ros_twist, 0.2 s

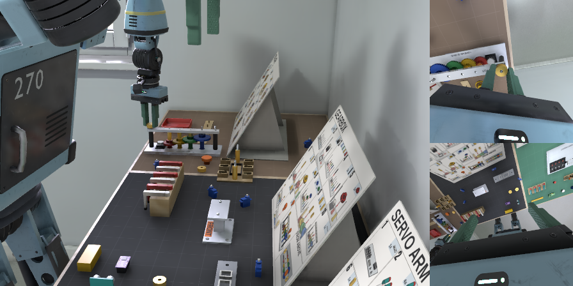R 429 -43 479, 0 0 -100, 0 -100 0, 110. L 84 579 95, 0 1 -100, -96 27 0, 24. Base. Camera 650 -871 600, -22 91 -35, 97 24 0

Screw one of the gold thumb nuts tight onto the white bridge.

right_twist: {linear: {x: 0.000, y: 0.000, z: 0.000}, angular: {x: 0.00, y: 0.00, z: 0.00}}
right_gripper: {position: 0.110}
left_twist: {linear: {x: 0.000, y: 0.000, z: 0.000}, angular: {x: 0.01, y: 0.04, z: -2.02}}
left_gripper: {position: 0.013}
cmd_vel: {linear: {x: 0.000, y: 0.000}, angular: {z: 0.00}}
